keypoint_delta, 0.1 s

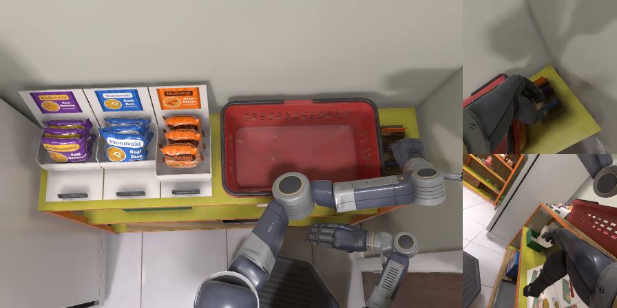R 287 1335 80, -50 86 7, -86 -50 12, 96, tips 15 -18 120, 21 112 121, 4 112 122, -13 112 119, -28 110 98. L 483 1129 289, 15 99 -1, -2 0 -100, 18, tips 15 -30 124, 21 -63 125, 4 -63 125, -13 -64 122, -27 -66 109. Base. Camera 2061, 0 96 26, 100 0 0

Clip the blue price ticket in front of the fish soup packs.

R500500500501500500500500500t500499501m500500500r500500500l500500500 L502520509496500493499500502t500500500i500500500m500500500r500500500l500500500 B500500500
